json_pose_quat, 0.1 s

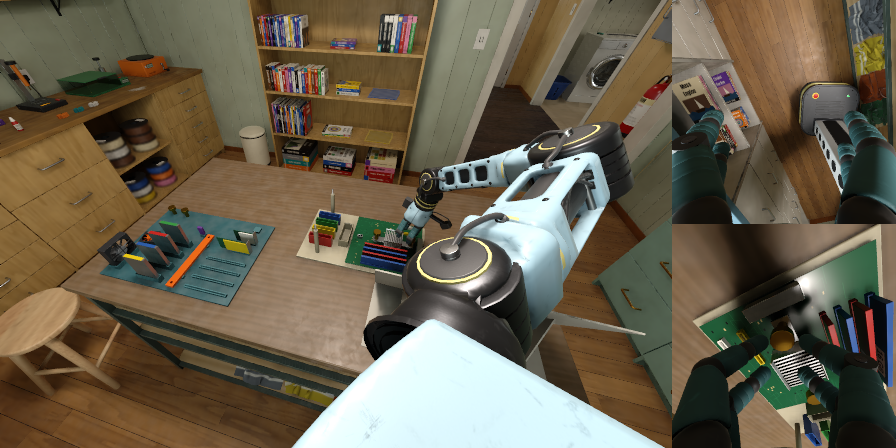R 234 -656 76, 16 -2 -99, 8 100 0, 28, tips 18 -22 131, 19 22 131, -19 22 131, -19 -22 131. L 300 357 231, 0 0 -100, 0 -100 0, 112, tips 19 66 131, 19 -66 131, -19 -66 131, -19 66 131. Base. Head -55 44. Camera 98 -68 660, 41 -59 -70, -82 -57 0
{"right": {"position": [0.234, -0.656, 0.076], "rotation": [0.081, 0.041, 0.996, -0.004], "gripper": 0.028, "thumb": [0.018, -0.022, 0.131], "index": [0.019, 0.022, 0.131], "middle": [-0.019, 0.022, 0.131], "ring": [-0.019, -0.022, 0.131]}, "left": {"position": [0.300, 0.357, 0.231], "rotation": [0.001, -1.000, 0.000, -0.001], "gripper": 0.112, "thumb": [0.019, 0.066, 0.131], "index": [0.019, -0.066, 0.131], "middle": [-0.019, -0.066, 0.131], "ring": [-0.019, 0.066, 0.131]}, "base": [0.000, 0.000, 0.000], "head": [-0.958, 0.769]}

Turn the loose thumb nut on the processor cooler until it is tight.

{"right": {"position": [0.232, -0.646, 0.077], "rotation": [0.063, -0.248, 0.967, 0.014], "thumb": [0.018, -0.023, 0.131]}}
